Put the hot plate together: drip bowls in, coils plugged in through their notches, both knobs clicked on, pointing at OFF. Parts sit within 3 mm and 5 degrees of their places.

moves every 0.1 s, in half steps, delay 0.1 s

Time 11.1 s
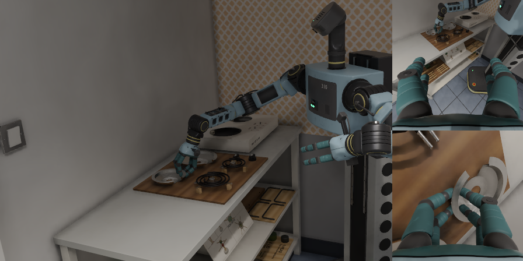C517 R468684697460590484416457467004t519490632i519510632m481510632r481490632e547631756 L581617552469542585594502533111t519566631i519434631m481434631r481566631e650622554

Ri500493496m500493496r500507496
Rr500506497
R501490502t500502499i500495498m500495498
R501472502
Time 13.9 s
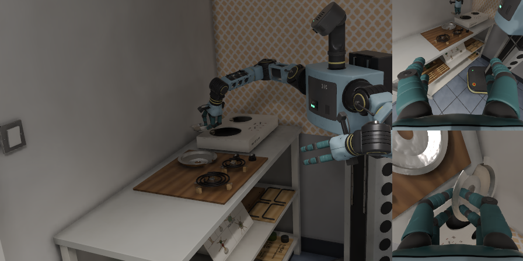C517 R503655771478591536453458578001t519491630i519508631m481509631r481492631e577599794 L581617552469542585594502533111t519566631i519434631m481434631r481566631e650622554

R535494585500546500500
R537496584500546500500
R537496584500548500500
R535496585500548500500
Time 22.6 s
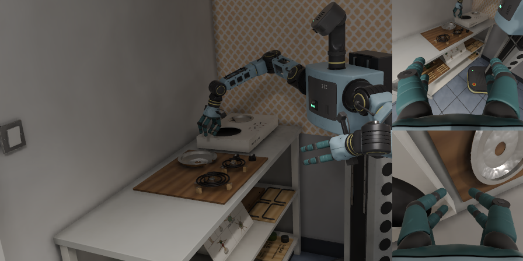C517 R498666773473596496429478433038t519473631i519527631m481527631r481473631e583592796 L581617552469543585594502533111t519566631i519434631m481434631r481566631e650622554

R480522459467436496500
R481524462467444501500
R485522470473458504500
R489520478483470506500
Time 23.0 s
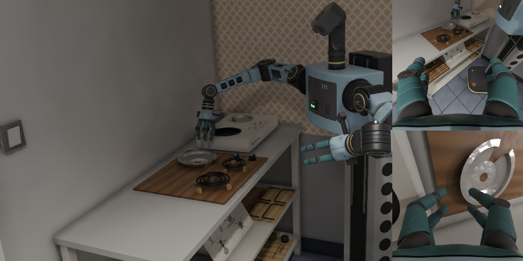C517 R494670765484594470458466416038t519473631i519527631m481527631r481473631e577601794 L581617552469543585594502533111t519566631i519434631m481434631r481566631e650622554

R496516487491482504500
R498512492
R500508496
hold
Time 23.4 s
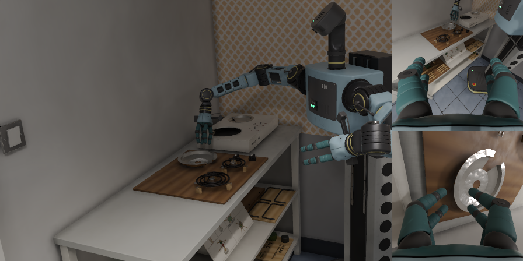C517 R493673762487591460470458414038t519473631i519527631m481527631r481473631e574605792 L581617552469543585594502533111t519566631i519434631m481434631r481566631e650622554

hold
hold
R503498501
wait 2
R498512496t500505500i500495500m500495500r500505500
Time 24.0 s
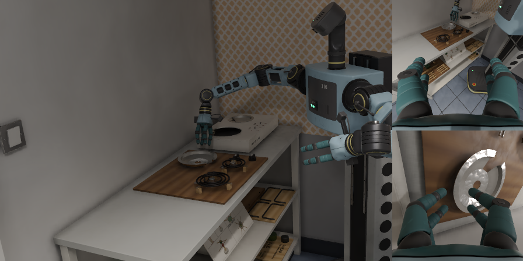C517 R492673761487591460471458414038t519473631i519527631m481527631r481473631e574605792 L581617552469543585594502533111t519566631i519434631m481434631r481566631e650622554

R496524491501498502500
R493534486t500501500i500498500m500498500r500501500
R494538483t500503499i500494499m500494498r500505499
R495536485t500501500i500499500m500499500r500501500
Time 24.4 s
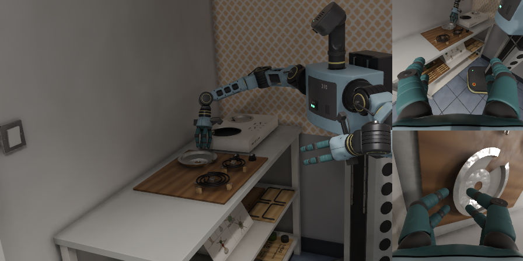C517 R491677760487591460472458414030t519477631i519523631m481523631r481476631e573607791 L581617552469543585594502533111t519566631i519434631m481434631r481566631e650622554

R497532486t500504499i500495499m500495499r500505499
R497524490t500500501i500501500m500501500r500500501
R499516494m500501500
R501508497
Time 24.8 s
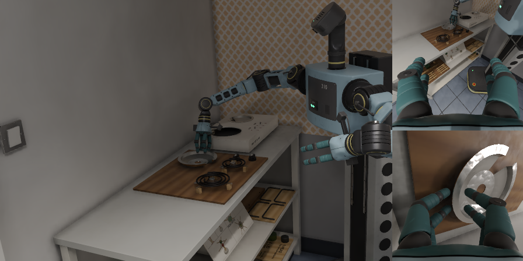C517 R490683757487591460472458414025t519479631i519520631m481521631r481479631e571611790 L581617552469543585594502533111t519566631i519434631m481434631r481566631e650622554

Rr500499500
R502500499
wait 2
Rt500506500i500496501m500496501r500505500
hold
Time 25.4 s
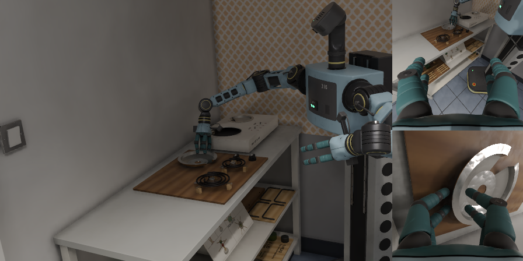C517 R490684757486591460472458414027t519478632i519522631m481521631r481478631e570612790 L581617552469543585594502533111t519566631i519434631m481434631r481566631e650622554

Rt500506499i500495500m500496500r500505500
Rt500506500i500494500m500494500r500505500
Rt500506500i500494500m500494500r500505500
Rt500505500i500495500m500495500r500505500
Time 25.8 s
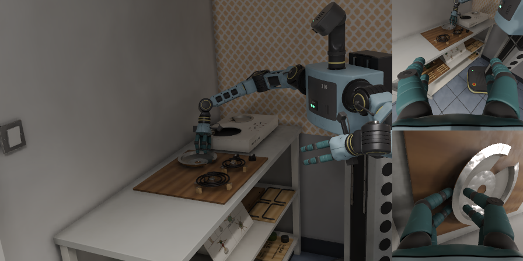C517 R490684757486591460472458414015t519485631i519516631m481517631r481484631e570612790 L581617552469543585594502533111t519566631i519434631m481434631r481566631e650622554

Rt500506500i500494500m500494500r500505500
Rt500506500i500494500m500494500r500505500
Rt500501500i500499500m500494500r500505500
Rm500500499r500505500
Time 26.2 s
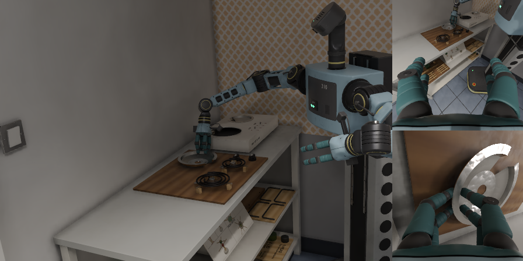C517 R490684757486591460472458414003t519491632i519511632m481511632r481489631e570612790 L581617552469543585594502533111t519566631i519434631m481434631r481566631e650622554

Rt500505498i500494498m500495498r500504499
Rt500508497i500491496m500493496r500505497
Rt500507498m500492497
Rt500505498i500492497
R503490501
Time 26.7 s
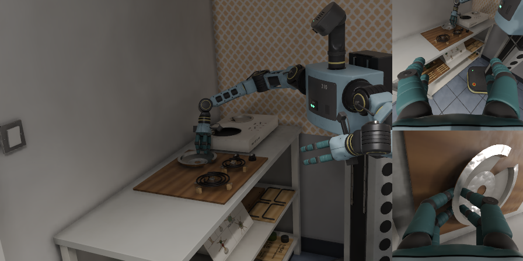C517 R490684757486591460472458414001t519493631i519510631m481510631r481492631e570612790 L581617552469543585594502533111t519566631i519434631m481434631r481566631e650622554

R503472501m500494498
R504450503500502500500
R506430508500504500500
R512422514500514500500
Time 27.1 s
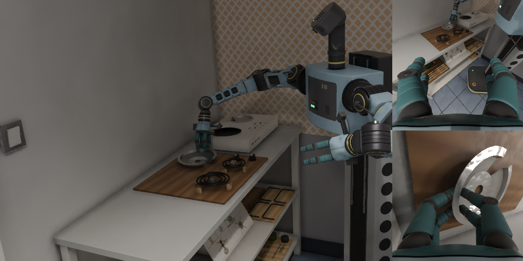C517 R490680757486591460471458414000t519494631i519510631m481509631r481492630e571610790 L581617552469543585594502533111t519566631i519434631m481434631r481566631e650622554

R517424521500528500500
R522436522500538500500
R524448522497544499500
R525460519497546499500
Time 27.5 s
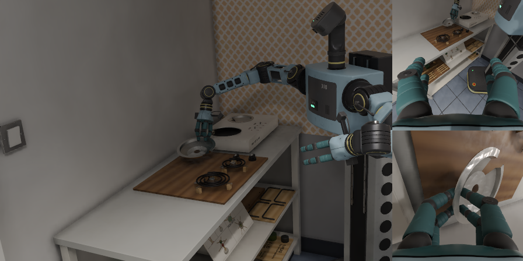C517 R492669760482591462462458417000t519494631i519510632m481508631r481492630e577601794 L581617552469543585594502533111t519566631i519434631m481434631r481566631e650622554

R524468517498548501500
R523474515500548500500e539456507
R522476514500546500500e536460505
R521478512498546501500
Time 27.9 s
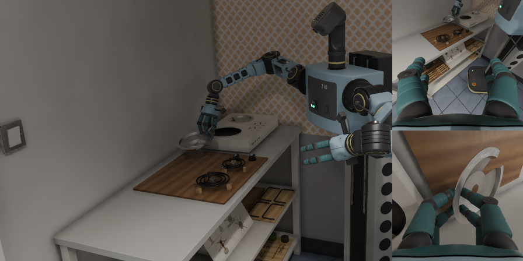C517 R496661763471591470439458433000t519494631i519510632m481508631r481492630e584590796 L581617552469543585594502533111t519566631i519434631m481434631r481566631e650622554

R522482514498546501500
R522484514497546499500
R521486512497546499500
R521486512500548500500
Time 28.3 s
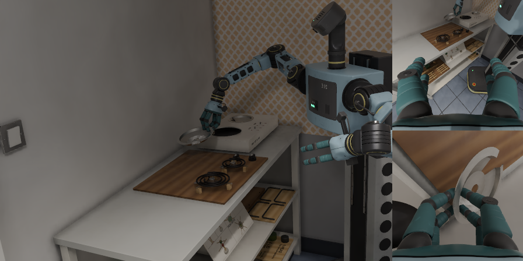C517 R499658766463591478423458453000t519494631i519510632m481508631r481492630e590584796 L581617552469543585594502533111t519566631i519434631m481434631r481566631e650622554

R521488512500548500500
R519488511500548500500
R519490511498546501500
R520490513498546501500
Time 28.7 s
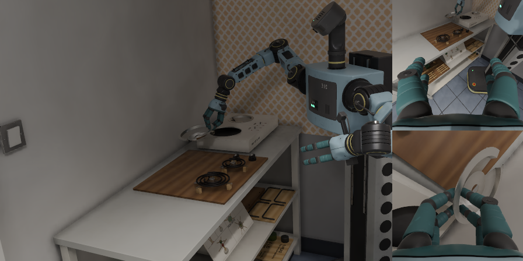C517 R503656768459591490412458477000t519494631i519510632m481508631r481492630e593578795 L581617552469543585594502533111t519566631i519434631m481434631r481566631e650622554

R521490512500548500500
R521492512500548500500
R519492511500548500500
R519494511500548500500
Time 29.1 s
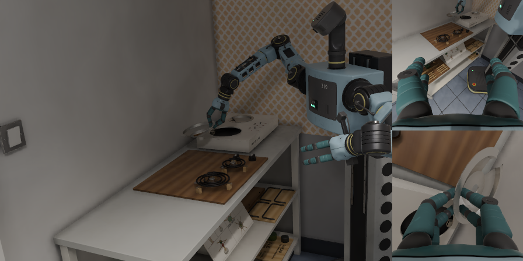C517 R506654770458591501409458502000t519494631i519510632m481508631r481492630e595573793 L581617552469543585594502533111t519566631i519434631m481434631r481566631e650622554

R519494511500548500500
R519494511500548500500
R520496513500548500500
R519496511501548502500
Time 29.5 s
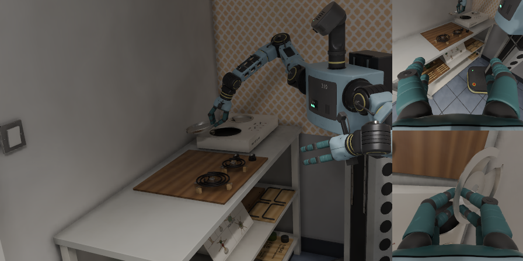C517 R509654772460591513414458528000t519494631i519510632m481508631r481492630e595571793 L581617552469543585594502533111t519566631i519434631m481434631r481566631e650622554

R519498511501546502500
R519498511500546500500
R517498512500546500500
R517498512500548500500
